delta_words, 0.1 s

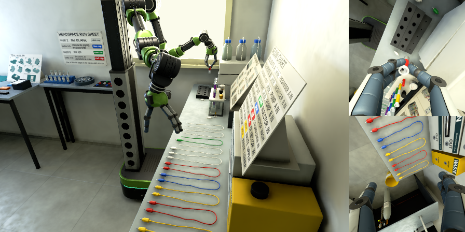R -62 434 719, 13 95 -29, 86 -26 -45, 126, tips 0 -75 146, 12 74 147, -12 74 147. L 266 487 1743, -5 100 -1, 98 5 21, 3, tips 0 9 145, 12 -11 147, -12 -12 146. Base. Camera 757, -2 47 88, 100 3 0

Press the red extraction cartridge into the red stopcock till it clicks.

R right 0 L right 13 down 1 near 73 cw 6 close 3t500491496i500508496m500507497 B500500500
